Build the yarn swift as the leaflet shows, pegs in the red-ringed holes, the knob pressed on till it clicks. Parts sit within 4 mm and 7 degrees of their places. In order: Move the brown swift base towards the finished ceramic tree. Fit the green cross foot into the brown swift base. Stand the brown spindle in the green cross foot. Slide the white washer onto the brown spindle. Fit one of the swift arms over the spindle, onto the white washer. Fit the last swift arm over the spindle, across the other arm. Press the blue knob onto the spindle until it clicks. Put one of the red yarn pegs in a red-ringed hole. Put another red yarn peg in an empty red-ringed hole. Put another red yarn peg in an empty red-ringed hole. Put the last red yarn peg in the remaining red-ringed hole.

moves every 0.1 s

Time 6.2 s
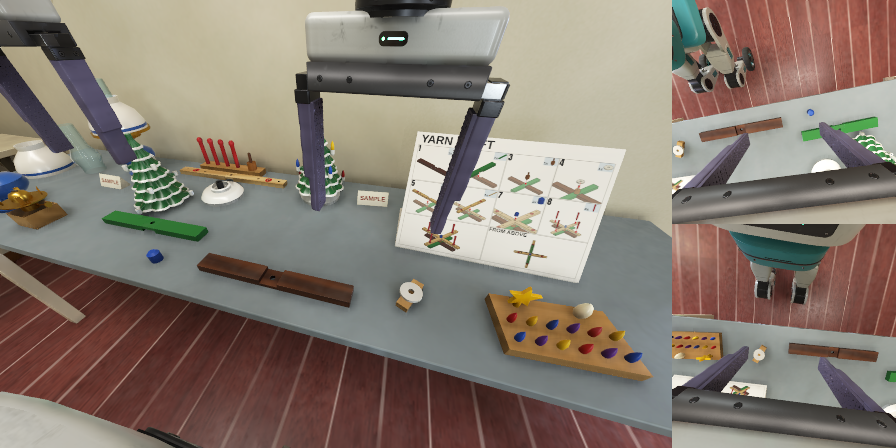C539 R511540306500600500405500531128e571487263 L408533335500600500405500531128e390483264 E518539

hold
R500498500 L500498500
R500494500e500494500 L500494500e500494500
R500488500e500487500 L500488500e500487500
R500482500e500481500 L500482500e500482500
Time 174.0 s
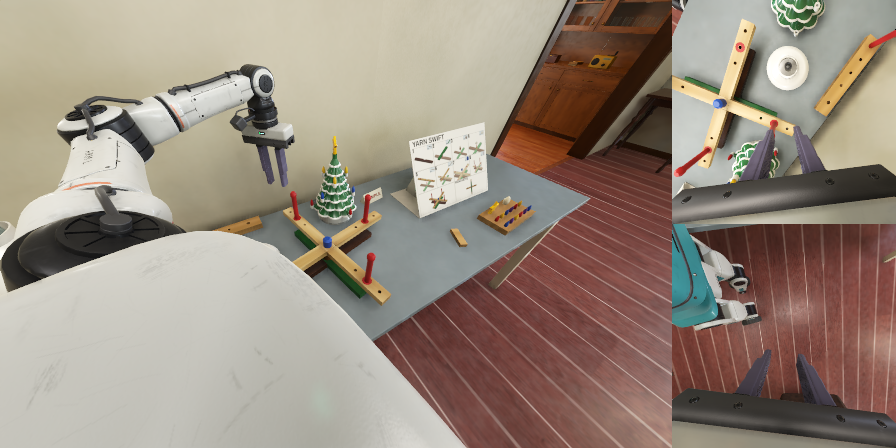C543 R591563208500600500597500525047e599530142 L452596399500600500404500528040e412536338 E552543

L447510486499485500500e468485472
L448510486500485500500e472487473
L448510486500485500500
L448511486500485500500
L448511486500485501500
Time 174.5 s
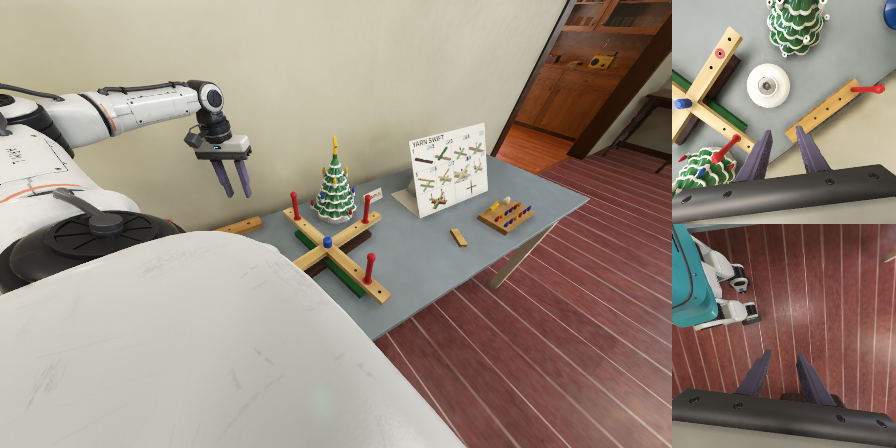C543 R591563208500600500597500525047e599530142 L424602391500600500400500500044e397528323 E552543

L448510486499486501500
L448510486499486500500
L447510487500485500500
L448510487500485500500
L448510486500485500500
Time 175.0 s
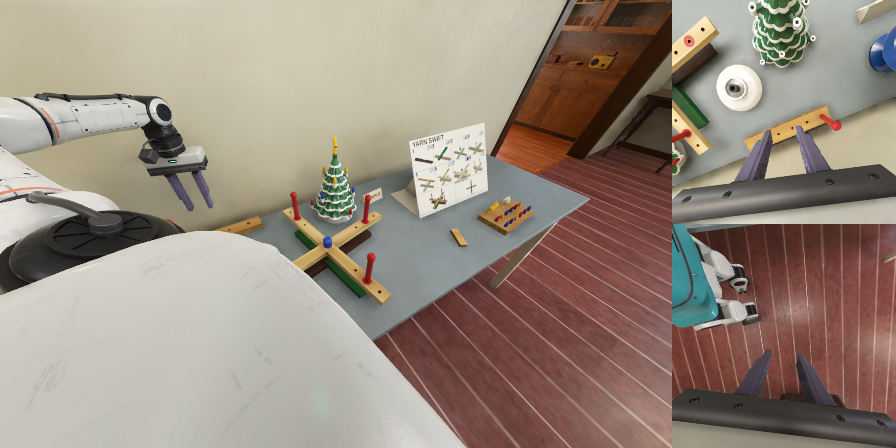C543 R591563208500600500597500525047e599530142 L395607384501600499404500472044e391525312 E552543

L449510486500485501500
L452509488500486501500
L457508489500488501500
L466506491500491501500
L477505494500494500500
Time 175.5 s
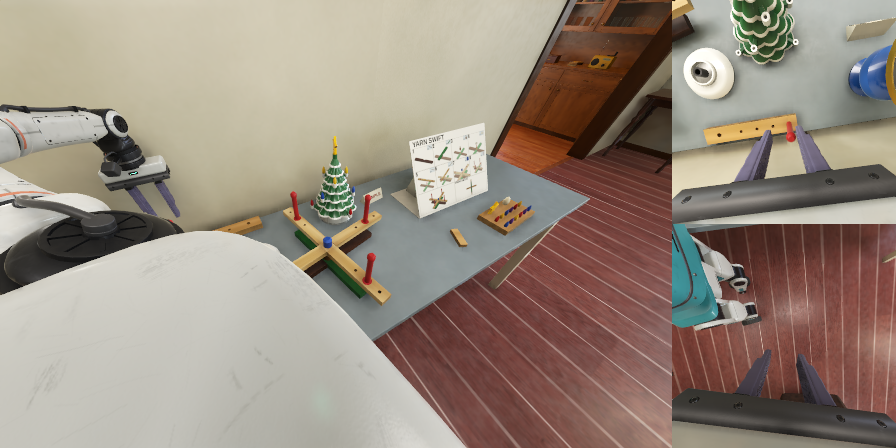C543 R591563208500600500597500525047e599530142 L373612378500600500412500452044e388526307 E552543

L488503497500497500500
hold
hold
hold
hold
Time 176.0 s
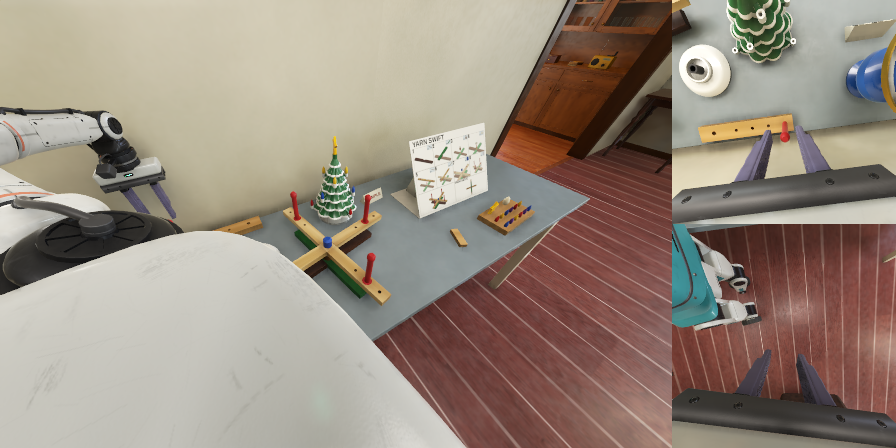C543 R591563208500600500597500525047e599530142 L371612378500600500413500450044e388526307 E552543

L496504509
L492511515
L494522512
L497529505
L499526501
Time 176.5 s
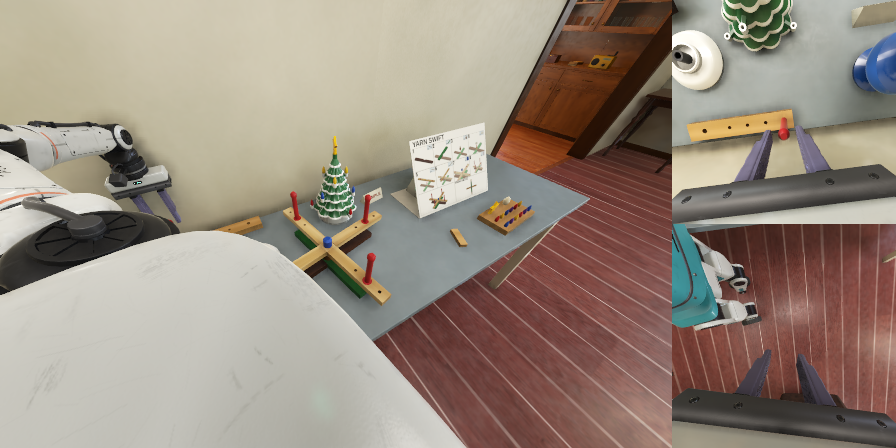C543 R591563208500600500597500525047e599530142 L369622382500600499413500450044e391532314 E552543

L500518500
L500509500
L500503501
hold
L500500500500499500460
